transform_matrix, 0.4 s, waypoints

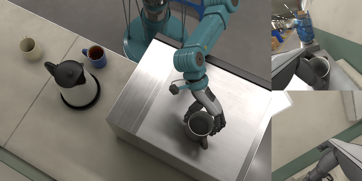R 505 -187 584, 45 81 -39, 85 -52 -11, 96, tips 15 -12 123, 21 106 124, 4 106 125. L 647 498 364, 52 2 -85, 3 -100 0, 70, tips 15 -2 125, 22 -87 125, 4 -88 125. Camera 904 479 1312, -26 -21 -94, -48 87 -6
right matrix: 0.287 0.847 0.446 0.505 0.280 -0.520 0.807 -0.187 0.916 -0.107 -0.387 0.584; gripper: 0.096; thumb: 0.015 -0.012 0.123; index: 0.021 0.106 0.124; middle: 0.004 0.106 0.125
left matrix: 0.851 0.034 0.523 0.647 0.027 -0.999 0.022 0.498 0.524 -0.004 -0.852 0.364; gripper: 0.070; thumb: 0.015 -0.002 0.125; index: 0.022 -0.087 0.125; middle: 0.004 -0.088 0.125

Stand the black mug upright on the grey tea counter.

right matrix: 0.287 0.848 0.446 0.505 0.280 -0.520 0.807 -0.187 0.916 -0.106 -0.387 0.585
left matrix: 0.849 0.023 0.528 0.646 0.019 -1.000 0.014 0.486 0.528 -0.002 -0.849 0.382; gripper: 0.055; thumb: 0.017 -0.039 0.123; index: 0.021 -0.057 0.121; middle: 0.004 -0.075 0.123
